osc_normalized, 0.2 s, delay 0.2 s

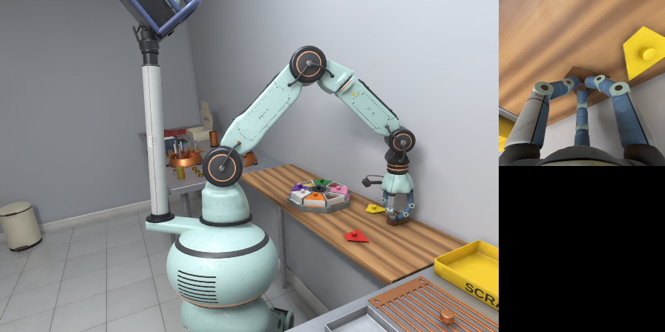R 146 -493 26, 0 0 -100, 93 -36 0, 10, tips 0 -13 147, 11 7 146, -11 7 146. Camera -854 -420 512, 88 36 -29, 36 -93 -9

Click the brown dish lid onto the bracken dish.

[0.108, 0.252, 0.130, 0.003, -0.012, -0.552, 1.00, 0.000, 0.008, -0.008, -0.007, -0.009, -0.004, 0.008, -0.008, -0.009]
